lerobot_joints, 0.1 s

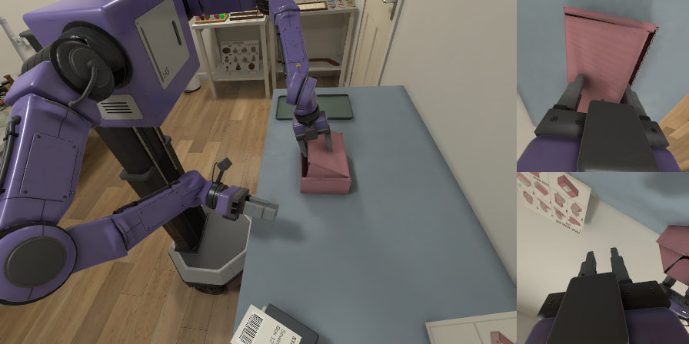R joints 18 72 94 130 -90 100 49, 391 -281 145, 97 -18 -14, 6 79 -61, 30. L joints 92 9 60 88 -86 -68 16, 510 -12 102, 28 0 -96, -96 -1 -28, 68. Torso joints 834. Base. Camera 446 -588 623, -16 66 -73, 99 13 -10
{"right_j1.pos": 18.1, "right_j2.pos": 71.8, "right_j3.pos": 94.1, "right_j4.pos": 130.2, "right_j5.pos": -90.2, "right_j6.pos": 100.1, "right_j7.pos": 49.0, "right_grip.pos": 32, "left_j1.pos": 92.3, "left_j2.pos": 9.1, "left_j3.pos": 59.7, "left_j4.pos": 87.9, "left_j5.pos": -86.1, "left_j6.pos": -67.8, "left_j7.pos": 15.9, "left_grip.pos": 72, "t1.pos": 834.3, "forward.pos": 0.0, "left.pos": 0.0, "turn_left.pos": 0.0}

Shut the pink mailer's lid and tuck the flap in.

{"right_j1.pos": 17.0, "right_j2.pos": 80.8, "right_j3.pos": 92.7, "right_j4.pos": 133.6, "right_j5.pos": -91.1, "right_j6.pos": 104.0, "right_j7.pos": 36.0, "right_grip.pos": 32, "left_j1.pos": 90.2, "left_j2.pos": 8.7, "left_j3.pos": 60.9, "left_j4.pos": 83.9, "left_j5.pos": -79.9, "left_j6.pos": -68.8, "left_j7.pos": 9.9, "left_grip.pos": 71, "t1.pos": 834.1, "forward.pos": 0.0, "left.pos": 0.0, "turn_left.pos": 0.0}
